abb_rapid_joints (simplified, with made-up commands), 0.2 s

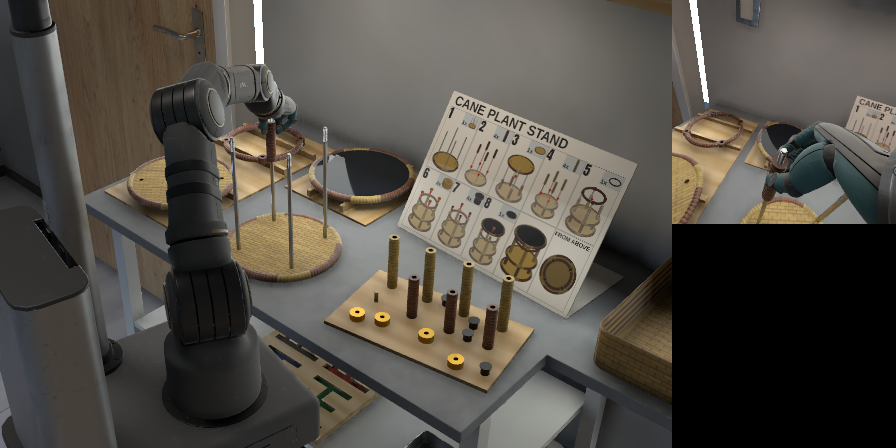R joints -72 40 -29 76 10 24 56, 450 496 228, -3 50 -87, 100 5 0, 14, tips 13 24 105, 18 51 106, 3 52 105. Torso joints 583. Base. Camera -338 -874 1005, 48 70 -53, 83 -56 1
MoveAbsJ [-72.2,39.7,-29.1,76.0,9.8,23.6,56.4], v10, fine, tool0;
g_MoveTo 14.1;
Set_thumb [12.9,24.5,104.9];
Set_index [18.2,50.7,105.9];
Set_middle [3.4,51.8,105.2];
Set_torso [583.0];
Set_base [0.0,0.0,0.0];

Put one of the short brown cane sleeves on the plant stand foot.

MoveAbsJ [-71.3,45.6,-27.1,79.7,11.1,14.2,57.1], v300, fine, tool0;
g_MoveTo 0.1;
Set_thumb [13.3,29.4,104.0];
Set_index [17.9,47.8,105.1];
Set_middle [3.5,51.1,105.5];
